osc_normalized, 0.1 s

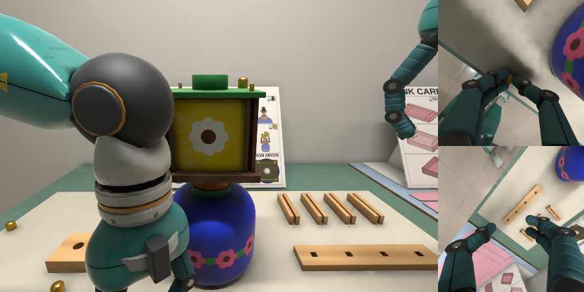R 422 -247 234, -1 0 -100, 69 72 -1, 50, tips 0 -34 146, 12 32 147, -12 33 147. L 358 70 30, -1 0 -100, 64 -77 0, 4, tips 0 10 145, 12 -11 146, -12 -11 147. Base. Head 0 17. Camera 199 0 282, 96 0 -30, 0 -100 0

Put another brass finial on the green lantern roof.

[0.000, 0.000, 0.000, 0.000, 0.000, 0.000, 0.21, 0.000, 0.000, 0.000, 0.000, 0.000, 0.000, 0.000, 0.000, 0.000, 0.000, 0.000, 0.031, 0.000, 0.000, 0.014, 1.00, 0.000, 0.000, 0.000, 0.000, 0.000, 0.000, 0.000, 0.000, 0.000, 0.000, 0.000, 0.000, 0.000, 0.000]
